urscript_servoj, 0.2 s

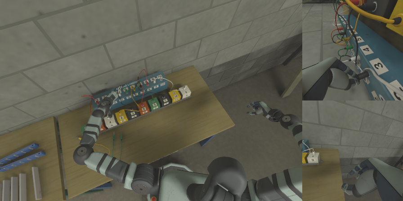R joints 164 26 -25 110 -30 -18 0, 505 -305 1069, 7 57 -82, 99 -13 -1, 16, tips 12 19 104, 13 59 105, 5 36 62, -8 34 56. L joints 144 81 21 89 18 4 -138, 559 551 950, 48 56 -67, -78 63 -3, 0, tips 10 -33 104, 14 -43 106, 5 -37 58, -8 -34 53. Torso joints 702. Base. Camera 68 127 1915, 45 13 -89, 15 -99 -6
servoj([2.8660, 0.4580, -0.4434, 1.9190, -0.5154, -0.3146, -0.0058]) # right
rq_move(206) # right
set_thumb([0.012, 0.019, 0.104]) # right
set_index([0.013, 0.059, 0.105]) # right
set_middle([0.005, 0.036, 0.062]) # right
set_ring([-0.008, 0.034, 0.056]) # right
servoj([2.5201, 1.4111, 0.3695, 1.5581, 0.3067, 0.0660, -2.4159]) # left
rq_move(255) # left
set_thumb([0.010, -0.033, 0.104]) # left
set_index([0.014, -0.043, 0.106]) # left
set_middle([0.005, -0.037, 0.058]) # left
set_ring([-0.008, -0.034, 0.053]) # left
set_torso([0.702])
set_base([0.000, 0.000, 0.0000])

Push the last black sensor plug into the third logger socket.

servoj([2.8596, 0.4543, -0.4348, 1.9125, -0.5123, -0.3152, 0.0018]) # right
servoj([2.4635, 1.4022, 0.3510, 1.5415, 0.2603, 0.0536, -2.4064]) # left
set_thumb([0.015, -0.055, 0.095]) # left
set_index([0.018, -0.022, 0.096]) # left
set_middle([0.005, -0.037, 0.055]) # left
set_ring([-0.008, -0.034, 0.051]) # left
set_torso([0.701])
set_base([0.000, 0.000, -0.0002])
